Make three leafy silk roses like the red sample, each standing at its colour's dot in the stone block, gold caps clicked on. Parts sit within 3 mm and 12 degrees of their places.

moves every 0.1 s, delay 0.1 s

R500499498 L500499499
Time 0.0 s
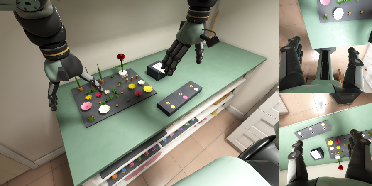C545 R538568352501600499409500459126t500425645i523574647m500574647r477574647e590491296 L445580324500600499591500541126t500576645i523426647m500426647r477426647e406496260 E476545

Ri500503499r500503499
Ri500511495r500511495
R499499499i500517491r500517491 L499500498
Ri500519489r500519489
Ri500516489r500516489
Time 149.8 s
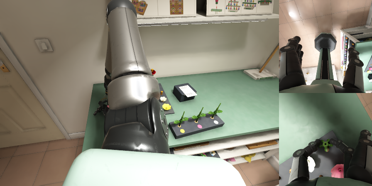C541 R452658372491591461406505534023t500478645i523594637m500519646r477594636e484523366 L389582228501600500507500600126t500576645i523426647m500426647r477426647e427497163 E414541

Rt500502500i500509492m500499501r500509493
Rt500504500m500496500
R501500500t500504500
Rt500499500m500496500
Rt500502499i500504497m500497499r500502498
Ri500501499m500495498r500499501
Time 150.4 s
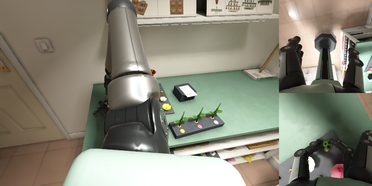C541 R452658372491591460406505534020t500480645i523599633m500517647r477601631e484523366 L389582228501600500507500600126t500576645i523426647m500426647r477426647e427497163 E414541

Rt500504499i500499501r500498502
Ri500497502r500497502
Ri500496503m500496499r500497502
hold
Ri500495503r500495503
R501497499
R501493499i500496503r500496503
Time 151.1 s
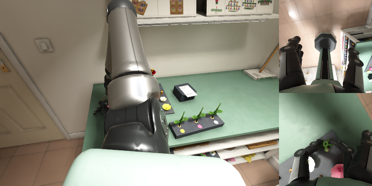C541 R452658372491591460406505534018t500481644i523595635m500517646r477595635e484523366 L389582228501600500507500600126t500576645i523426647m500426647r477426647e427497163 E414541

R502484499
R504475499m500497500
R515470497m500498500
R533469496t500501501i500511491m500501502r500511491
R529479496t500503501m500498501
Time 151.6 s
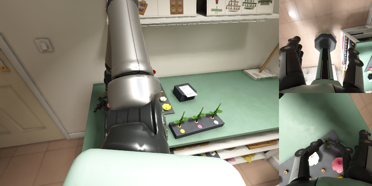C541 R455649372491592461406506534011t500484644i523591638m500512645r477591638e486515362 L389582228501600500507500600126t500576645i523426647m500426647r477426647e427497162 E414541

R512492498m500497501
Rt500504500m500495500e495502500
Rt500505500m500495500
Rt500505500m500495500
Rt500505500m500495500
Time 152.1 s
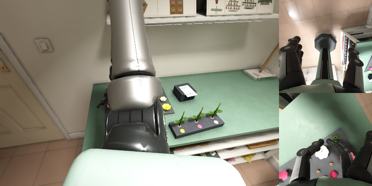C541 R462644371491591460406506534003t500488645i523602629m500509647r477602629e488510359 L389582228501600499507500600126t500576645i523426647m500426647r477426647e427497163 E414541

Rt500500501m500502500
R497498499507499498500t500495500m500506500
R489497498516497495500t500492500m500510500
R486496496523495493500t500489500m500511500e479479480
R486497495527494493500t500488500m500512500e487484484
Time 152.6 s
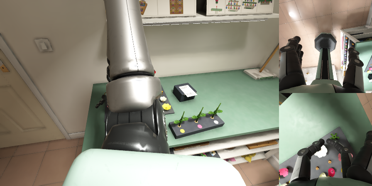C541 R459644371495595471406505533007t500487645i523602629m500511647r477602629e483506355 L389582228501600499507501600126t500576645i523426647m500426647r477426647e427497162 E414541

R487500495529494493500t500489500m500510500e492494493
R487504496529495493500e490507503
R490508498520496495500e492517512
R495512499509498498500e500521517
R499510499e504517514
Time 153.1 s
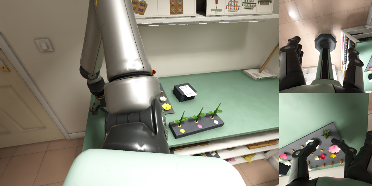C541 R453645371508598517403503525033t500474645i523602629m500524647r477602629e479505354 L389582229501600500507500600126t500576645i523426647m500426647r477426647e427497163 E414541

R501505499
hold
hold
hold
hold
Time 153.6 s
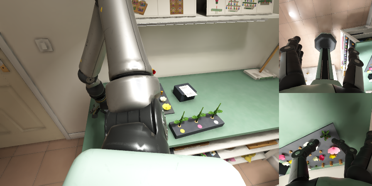C541 R452648371508598520403503524034t500473645i523602629m500525647r477602629e480509357 L389582228501600500507500600126t500576645i523426647m500426647r477426647e427497163 E414541

hold
hold
hold
hold
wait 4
R502504500
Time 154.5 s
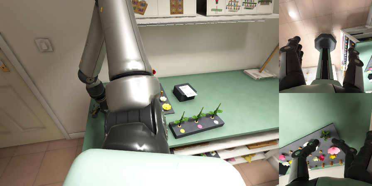C541 R452648371508598520403503524034t500473645i523602629m500525647r477602629e480509357 L389582228501600500507500600126t500576645i523426647m500426647r477426647e427497163 E414541

R503509501
R503514502
R502516501
R502515500
R501512499
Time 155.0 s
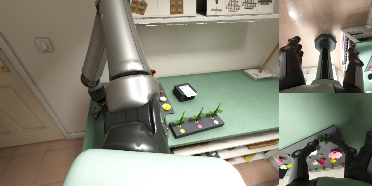C541 R453655372508598519403503524034t500473645i523602629m500525647r477602629e479514360 L389582228501600500507500600126t500576645i523426647m500426647r477426647e427497163 E414541

R500508499
Re495504501
R502501499
Rm500501500
hold
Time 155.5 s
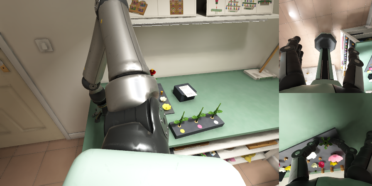C541 R453658372507598520403502524034t500473645i523602629m500524646r477602629e478518362 L389582228501600500507500600126t500576645i523426647m500426647r477426647e427497163 E414541

hold
R501500499t500504500m500497501
Rt500506500m500496501
hold
Rt500506500m500495500
R503500498t500506500m500494500
Rt500506500
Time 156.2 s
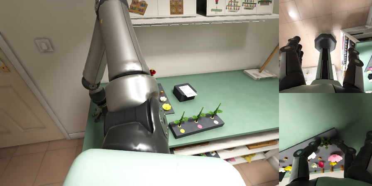C541 R452658372507598520403502524026t500479645i523602629m500522647r477602629e478518362 L389582228501600500507500600126t500576645i523426647m500426647r477426647e427497163 E414541

Rt500506500m500494500
Rt500506500m500493500
Rt500506500m500493499
R503500499t500506500m500492499
Rt500502499m500493498r500500501
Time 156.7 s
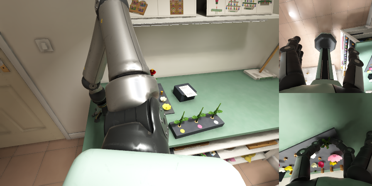C541 R452658372507598520403502524016t500487645i523602629m500520648r477602629e478518362 L389582228501600500507500600126t500576645i523426647m500426647r477426647e427497163 E414541

R503500499t500502498i500497503m500491497r500498502
Ri500496503r500495504
Ri500495504m500492497r500494505
Rt500503499i500494504r500494505
hold
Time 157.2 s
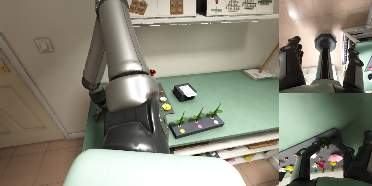C541 R453658372507598520403502524014t500487645i523598632m500519647r477598632e478518362 L389582228501600500507500600126t500576645i523426647m500426647r477426647e427497163 E414541

Ri500497503m500494498r500494504
R501499499t500502499i500500501m500497499r500499501
Rt500500499i500502499m500500501r500503498
R501498499t500499500m500501500
Rt500499500
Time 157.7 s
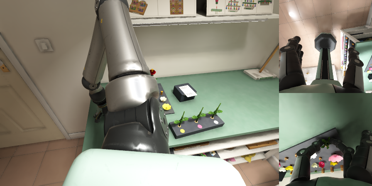C541 R453658372508598520403503524015t500487645i523596635m500519647r477595636e478518362 L389582228501600500507500600126t500576645i523426647m500426647r477426647e427497163 E414541

Rt500499500m500501499
Rt500498500m500501500
Rt500494500i500500499m500505500
Rt500489500i500503497m500508500r500503497
Rt500487500i500505496m500510499r500504496
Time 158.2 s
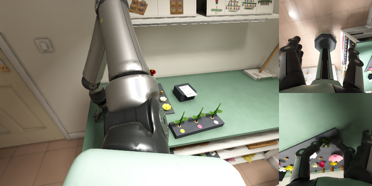C541 R453658372508598520403503524020t500484645i523596634m500521647r477597634e478517362 L389582228501600500507500600126t500576645i523426647m500426647r477426647e427497163 E414541

Rt500488500m500509499r500505496
Ri500503498m500505500
Rt500495500m500501500r500502498
Ri500501499m500499500
Rr500501499
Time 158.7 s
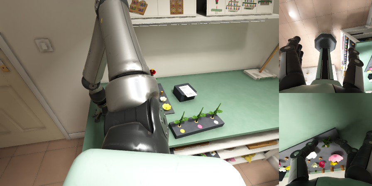C541 R453658372508598520403503524044t500470645i523602629m500532646r477602630e478517362 L389582228501600500507500600126t500576645i523426647m500426647r477426647e427497163 E414541

Rr500502498
hold
Rr500504497
hold
R501498499r500503497
R500495499r500501499
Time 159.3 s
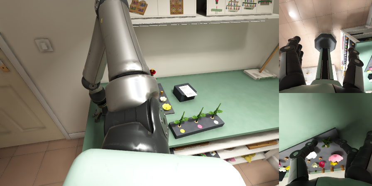C541 R453658372508598520403503524044t500469645i523603629m500531646r477602630e478517362 L389582228501600500507500600126t500576645i523426647m500426647r477426647e427497163 E414541

R500491499
R501485500
R501481500
R500480499
R501483499
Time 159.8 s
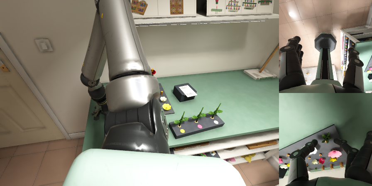C541 R453652372507598520403503524044t500469645i523603629m500531646r477603629e480513360 L389582228501600500507500600126t500576645i523426647m500426647r477426647e427497163 E414541

R500490499500501500500
hold
hold
hold
hold
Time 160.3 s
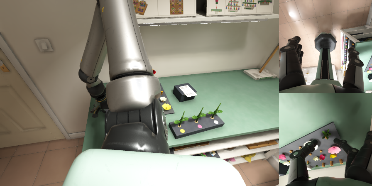C541 R453648372508598519403503525044t500469645i523603629m500531646r477603629e481509358 L389582228501600500507500600126t500576645i523426647m500426647r477426647e427497163 E414541

hold
hold
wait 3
R501487499499498500500
R500477498498494501500t500502500m500499500
R497478494494483501500t500505500m500495500e523488495
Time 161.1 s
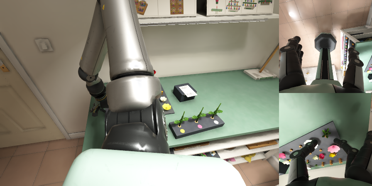C541 R453645372507598519403503523044t500469645i523603629m500531646r477603629e482508356 L389582228501600499507500600126t500576645i523426647m500426647r477426647e427497163 E414541

R494485491490473501500e524495499
R493492492488468501500t500501500m500499500e513498500
R492495492487467499500t500504499i500498502m500495499r500497502
R491498492488467497500t500501500i500500501m500499500r500499500
R491499492488467496500t500502500m500497500r500500501
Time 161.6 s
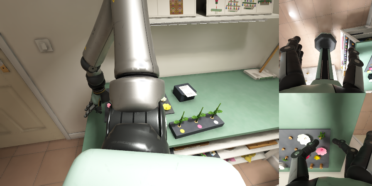C541 R449639368501600503403502477036t500473645i523602629m500526646r477602630e490504355 L389582228501600500507500600126t500576645i523426647m500426647r477426647e427497163 E414541

R492500492488467495500t500503500i500497503m500496500r500498502e475505499
R493500493489467493500t500499500i500500499m500500501r500501499e468506497
R496502498491468492500t500499500e470512501
R499503503492467491500i500503497m500502500r500502498e467514501
R503504506493467490500i500502498e466515500
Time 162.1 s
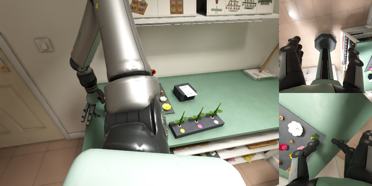C541 R445640365519597486439500421033t500474645i523599632m500524647r477601630e478507355 L389582228501600500507500600126t500576645i523426647m500426647r477426647e427497163 E414541

R505504507494467489500e466518499
R506504507495468488500e468519498
R507504508497467487500e467519496
R508505509499467487500i500503498e468519495
R508508509500469488500e473520496
